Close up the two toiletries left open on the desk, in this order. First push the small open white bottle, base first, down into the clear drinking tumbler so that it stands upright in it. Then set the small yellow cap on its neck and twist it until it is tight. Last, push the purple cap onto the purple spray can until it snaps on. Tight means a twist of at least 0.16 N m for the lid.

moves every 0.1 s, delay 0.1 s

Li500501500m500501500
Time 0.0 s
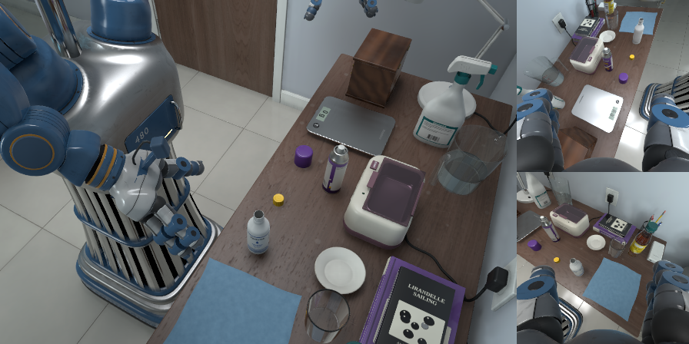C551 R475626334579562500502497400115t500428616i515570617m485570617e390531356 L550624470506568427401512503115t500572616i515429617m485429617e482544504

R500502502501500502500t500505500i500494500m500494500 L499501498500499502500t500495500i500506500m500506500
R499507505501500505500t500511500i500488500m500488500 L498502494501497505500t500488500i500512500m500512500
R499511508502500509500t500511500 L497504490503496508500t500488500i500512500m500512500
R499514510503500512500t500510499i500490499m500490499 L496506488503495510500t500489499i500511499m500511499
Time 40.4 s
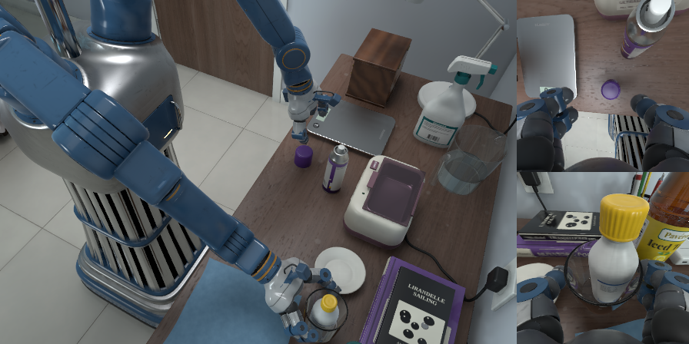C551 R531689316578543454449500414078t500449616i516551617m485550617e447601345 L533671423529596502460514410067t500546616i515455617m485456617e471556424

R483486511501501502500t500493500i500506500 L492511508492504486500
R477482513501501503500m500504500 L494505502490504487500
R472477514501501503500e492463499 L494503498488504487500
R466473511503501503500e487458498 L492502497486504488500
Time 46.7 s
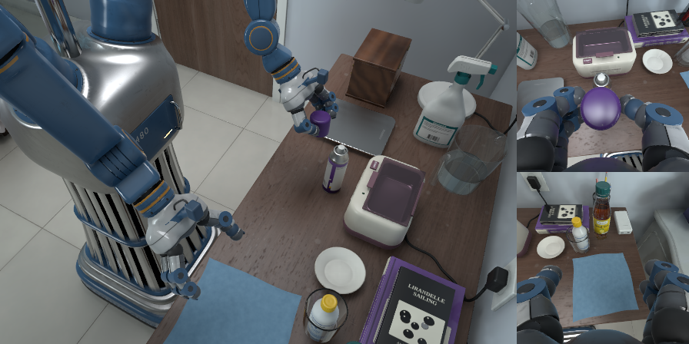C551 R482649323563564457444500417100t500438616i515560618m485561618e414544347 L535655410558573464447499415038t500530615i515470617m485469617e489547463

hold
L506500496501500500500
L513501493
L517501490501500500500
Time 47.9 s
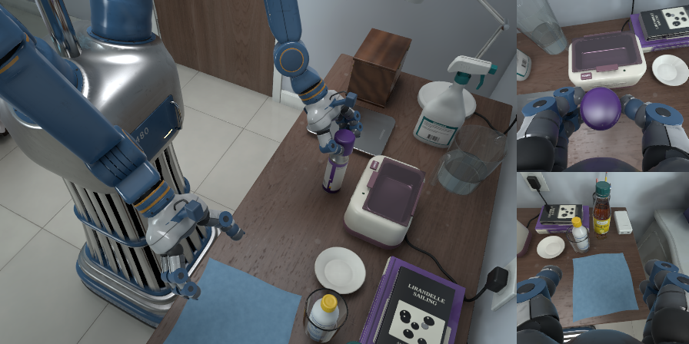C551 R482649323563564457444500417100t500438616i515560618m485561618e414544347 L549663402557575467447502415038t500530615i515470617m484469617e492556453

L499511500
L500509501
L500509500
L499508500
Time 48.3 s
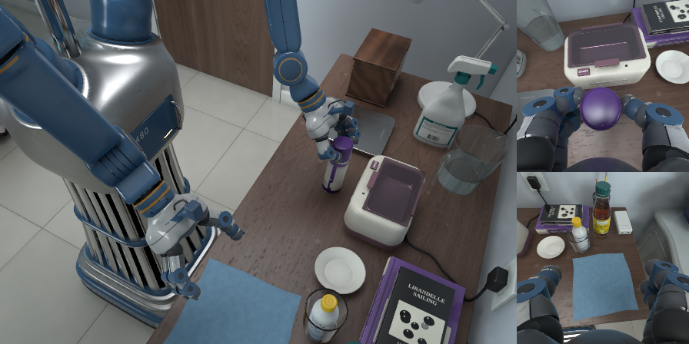C551 R482649323563564457444500417100t500438616i515560618m485561618e414544347 L548668402557575467447502415039t500530615i515470617m484468617e495560453

L499509501
L500510501
hold
L500505501i499513496m500515496
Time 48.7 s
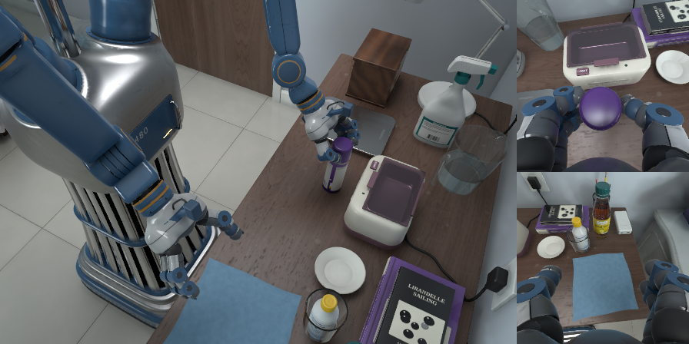C551 R481649323563564457444500417100t500438616i515560618m485561618e414544347 L548669402558574466447502415039t500530614i516470617m485468617e495562453

L500500501
L501497500
L501494500
L500494500
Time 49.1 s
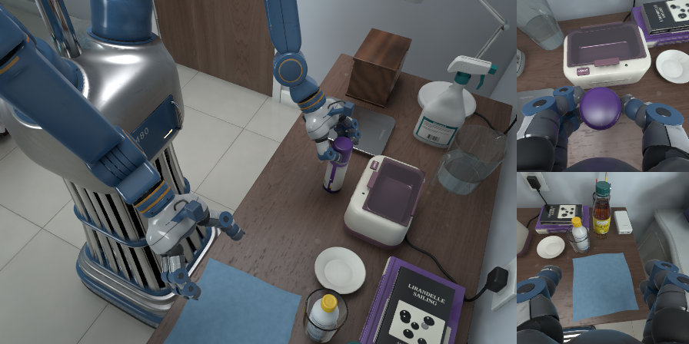C551 R482649323563565457444500417100t500438616i515560618m485561618e414544347 L549668402557575467447502415039t500530615i516470617m484468618e495561453

hold
hold
hold
hold
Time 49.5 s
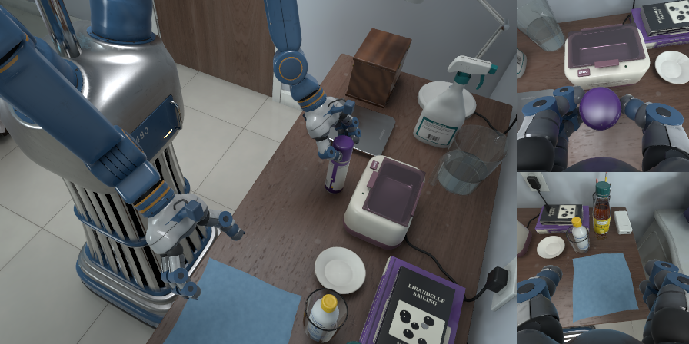C551 R482649323563564457444500417100t500438616i515560618m485561618e414544347 L549667402557575467447502415039t500530615i516470617m484468618e494560453

Li499513495m501516494
L499498501
hold
L499499500
L499499500
hold
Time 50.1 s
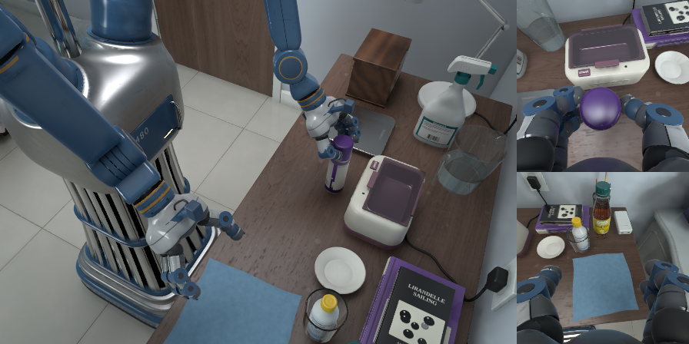C551 R482649323563564457444500417100t500438616i515560618m485561618e414544347 L548667402557575467447502415039t500530615i516470617m484468618e494560453

hold
L500501500
L500503500
L499504500
L499503501
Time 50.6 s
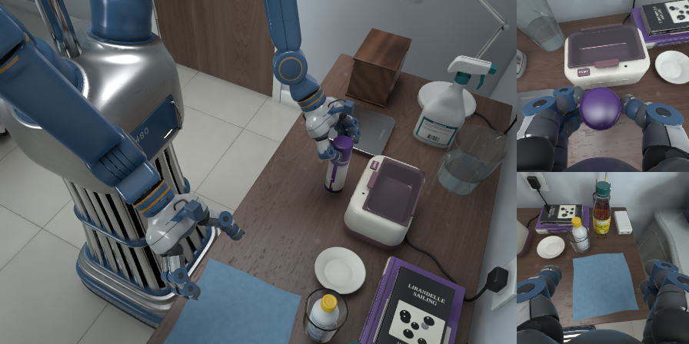C551 R482649323563564457444500417100t500438616i515560618m485561618e414544347 L548667402557575467447502415039t500530615i516470617m484468618e495560453

hold
L499501501
hold
hold
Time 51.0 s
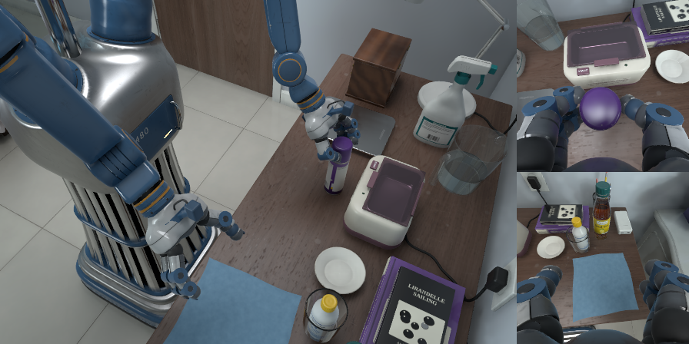C551 R482649323563564457444500417100t500438616i515560618m485561618e414544347 L548668402557575466447502415039t500530615i516470617m484468618e495561453

Lt500492498i500507498m501508498
Lt500499500i500501500m500501500
Lt500501500i500499500m500499500
Lt500501500i500499500m500498500
Lt500502500i499498500m500498500
Lt500502500i499498500m500497500
L500500500t500510500i499490499m500492499
Lt500517500i499484499m500487499
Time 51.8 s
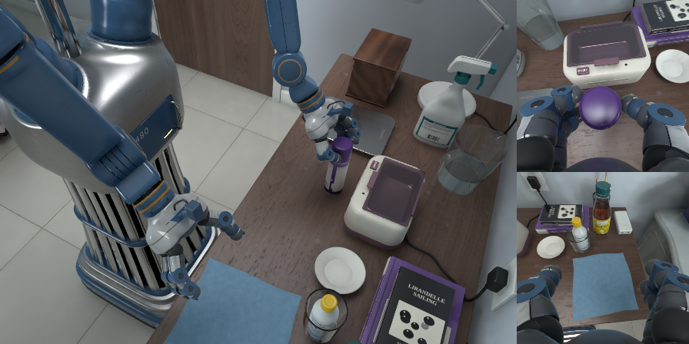C551 R482649323563564457444500417100t500438616i515560618m485561618e414544347 L548668402557575467447502415045t500533615i516467618m485465618e495561453

L500499500t500517501i499483500m500485500
Li500488500m500489500
hold
Lt500503500i500497500
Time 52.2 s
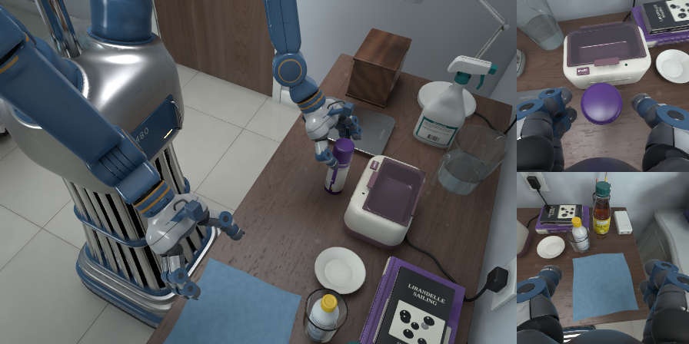C551 R482649323563564457444500417100t500438616i515560618m485561618e414544347 L548668402557575467447502415074t500549616i515452617m485452618e495561453

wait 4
L500499500
hold
L498497501
L496493502
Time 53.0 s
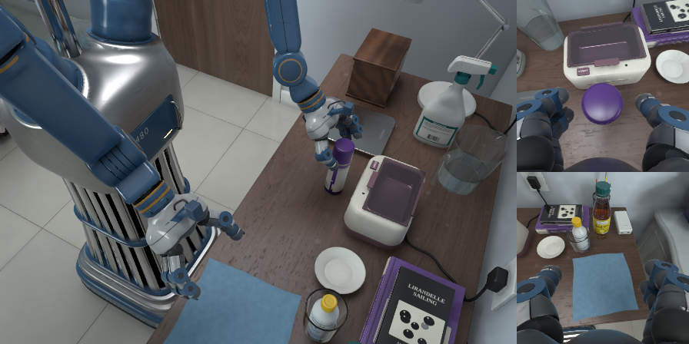C551 R482649323563564457444500417100t500438616i515560618m485561618e414544347 L548668402557575467447502415080t500552616i515450617m485450617e495561453

L494488504
L491483505
L488477506
L485472508
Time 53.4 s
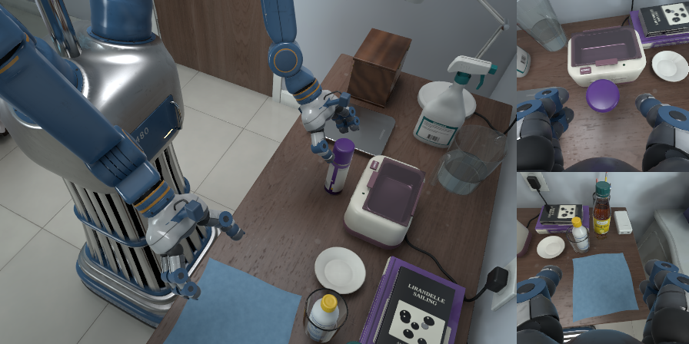C551 R482649323563564457444500417100t500438616i515560618m485561618e414544347 L545662404557575466447502415080t500552616i515450617m485450617e493556455

L483468510
L481464511
L481465511
L483469509
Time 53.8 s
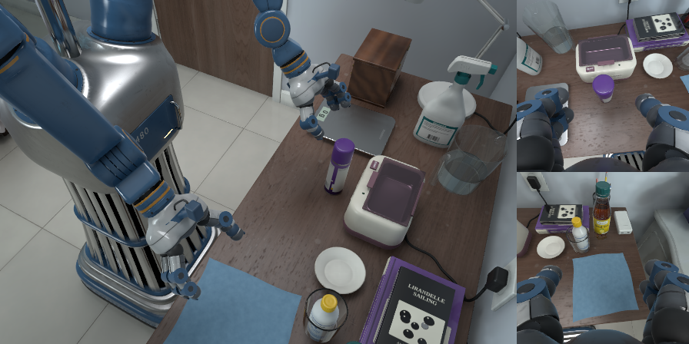C551 R482649323563564457444500417100t500438616i515560618m485561618e414544347 L538647408557575466447502415080t500552616i515450617m485450617e484543460

L487475508
L490480506e480484504
L494487504
L497494501
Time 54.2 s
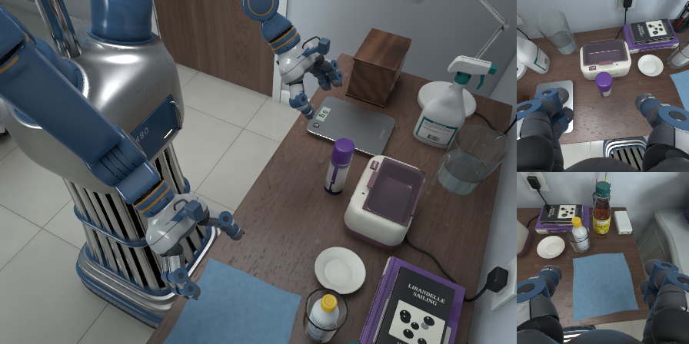C551 R482649323563564457444500417100t500438616i515560618m485561618e414544347 L533638411557575466447502415080t500552616i515450617m485450617e474534465

hold
L500500500
hold
hold
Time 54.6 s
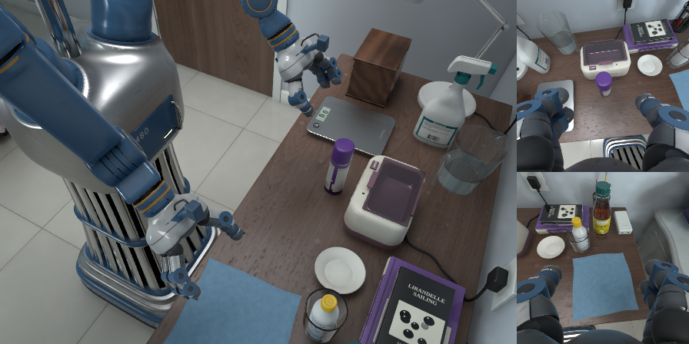C551 R482649323563564457444500417100t500438616i515560618m485561618e414544347 L532637411557575467447502415080t500552616i515450617m485450617e473533465

hold
hold
hold
hold
